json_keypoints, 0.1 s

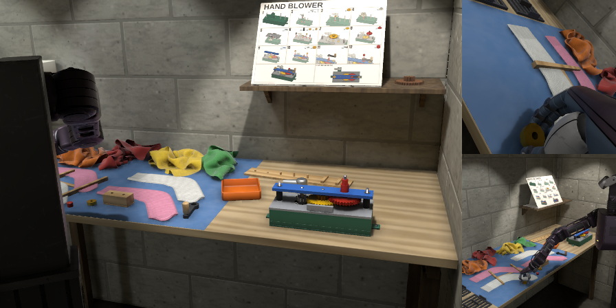R 569 24 13, 0 0 -100, 96 -27 0, 21, tips 13 22 104, 21 56 105, 6 55 105, -8 34 49, -18 34 44. Base. Camera -992 -178 579, 91 -29 -29, -31 -95 -4
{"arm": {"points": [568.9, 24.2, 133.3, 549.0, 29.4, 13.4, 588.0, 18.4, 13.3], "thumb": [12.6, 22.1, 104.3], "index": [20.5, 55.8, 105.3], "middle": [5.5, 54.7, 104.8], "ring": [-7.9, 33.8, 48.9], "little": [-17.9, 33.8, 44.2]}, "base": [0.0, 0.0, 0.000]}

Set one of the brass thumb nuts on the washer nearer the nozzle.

{"arm": {"points": [568.9, 23.9, 134.1, 556.1, 27.1, 14.1, 580.9, 20.0, 14.0], "thumb": [15.7, 47.7, 94.8], "index": [18.2, 41.5, 100.5], "middle": [5.0, 43.8, 99.9], "ring": [-8.0, 34.8, 47.7], "little": [-17.7, 33.7, 43.5]}, "base": [-0.1, 0.1, 0.000]}
